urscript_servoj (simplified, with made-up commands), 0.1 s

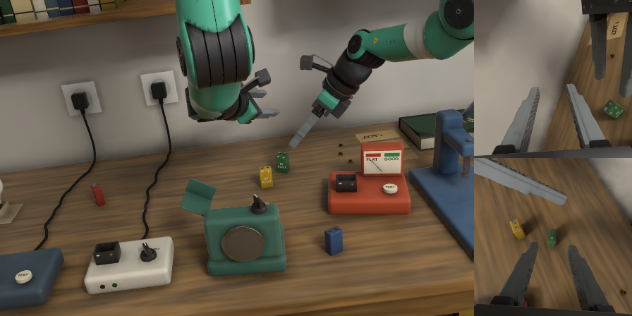R joints -26 -4 79 -151 46 -49, 283 30 89, 31 53 -79, 86 -50 0, 44. L joints 8 -18 83 86 -40 29, 319 86 163, 76 -54 -36, -61 -40 -69, 40. Torso joints 524. Base. Camera -668 203 522, 90 -3 -44, -9 -99 -12
right: servoj([-0.4497, -0.0672, 1.3703, -2.6349, 0.7972, -0.8579])
right: rq_move(115)
left: servoj([0.1355, -0.3172, 1.4504, 1.5068, -0.6947, 0.4991])
left: rq_move(128)
set_torso([0.524])
set_base([0.000, 0.000, 0.0000])

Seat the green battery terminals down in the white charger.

right: servoj([-0.4906, 0.0030, 1.2081, -2.6096, 0.6973, -0.8754])
left: servoj([0.1367, -0.3169, 1.4506, 1.5056, -0.6956, 0.4989])
